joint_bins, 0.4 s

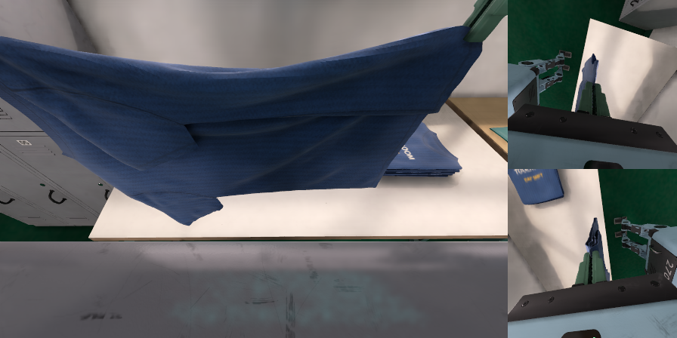R joints 147 48 -102 96 -56 109 139, 378 -276 1348, 4 1 -100, -100 -3 -4, 3. L joints 147 59 -100 99 -59 115 -43, 354 346 1347, 3 -1 -100, 100 4 3, 4. Torso joints 514. Base. Head 0 52. Camera 91 0 1432, 62 0 -79, 0 -100 0

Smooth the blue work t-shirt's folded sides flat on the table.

128 128 128 128 128 128 128 3 128 128 128 128 128 128 128 5 128 128 128 128 128 128
